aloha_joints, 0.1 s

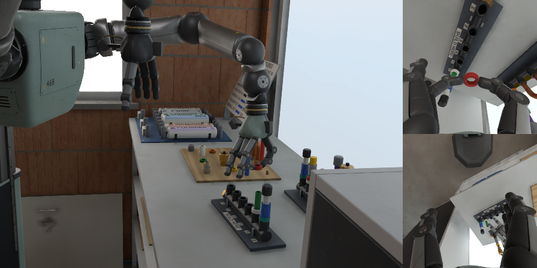R joints 141 25 -103 127 -68 43 105, 361 -66 360, 0 0 -100, 0 100 0, 126, tips 0 -75 145, 23 74 147, 0 74 147, -23 74 147. L joints 101 23 -107 78 -70 12 16, 638 114 156, 9 -13 -99, 65 76 -4, 23, tips 0 23 129, 23 -84 142, 0 -17 131, -23 -84 142. Torso joints 800. Base. Camera 711 -1074 573, -18 95 -27, 98 20 4
[1.754, 0.406, -1.867, 1.360, -1.221, 0.210, 0.283, 0.18, 0.000, 0.023, 0.129, 0.023, -0.084, 0.142, 0.000, -0.017, 0.131, -0.023, -0.084, 0.142, 2.467, 0.437, -1.793, 2.209, -1.194, 0.745, 1.825, 1.00, 0.000, -0.075, 0.145, 0.023, 0.074, 0.147, 0.000, 0.074, 0.147, -0.023, 0.074, 0.147, 0.800, 0.000, 0.000, 0.000]

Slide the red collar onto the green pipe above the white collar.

[1.761, 0.276, -1.892, 1.256, -1.204, 0.263, 0.251, 0.06, 0.000, 0.019, 0.127, 0.023, -0.084, 0.142, 0.000, -0.011, 0.129, -0.023, -0.084, 0.142, 2.468, 0.438, -1.792, 2.209, -1.194, 0.745, 1.825, 1.00, 0.000, -0.075, 0.145, 0.023, 0.074, 0.147, 0.000, 0.074, 0.147, -0.023, 0.074, 0.147, 0.800, 0.000, 0.000, 0.000]
